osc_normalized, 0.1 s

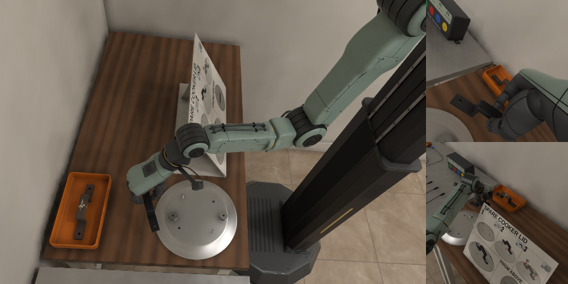R 589 209 969, 1 0 -100, 93 37 1, 8, tips 21 38 148, 22 75 150, 8 54 76, -14 51 67. Base. Camera 499 588 1862, -9 -55 -83, -99 -3 13

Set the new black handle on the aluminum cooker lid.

[-0.131, 0.004, -0.001, 0.004, 0.004, 0.066, 1.00, 0.000, 0.000, 0.000, 0.000, 0.000, 0.000, 0.000, 0.000, 0.000, 0.000, 0.000, 0.000, 0.000, 0.000, 0.000]
